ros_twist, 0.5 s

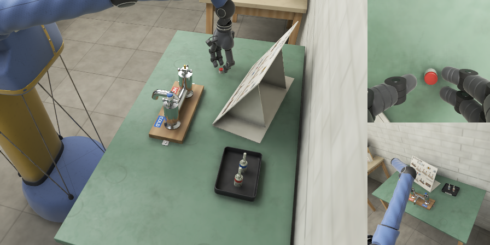R 885 194 42, 0 0 -100, -64 77 0, 32, tips 0 -28 176, 15 26 178, -15 26 178. Base. Camera 977 -978 894, -16 68 -72, 98 20 -3

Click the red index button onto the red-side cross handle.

twist: {linear: {x: 0.000, y: 0.000, z: -0.033}, angular: {x: 0.00, y: 0.00, z: 0.00}}
gripper: {position: 0.032}
thumb: {thumb_x: 0.000, thumb_y: 0.000, thumb_z: 0.000}
index: {index_x: 0.000, index_y: 0.000, index_z: 0.000}
middle: {middle_x: 0.000, middle_y: 0.000, middle_z: 0.000}
cmd_vel: {linear: {x: 0.000, y: 0.000}, angular: {z: 0.000}}
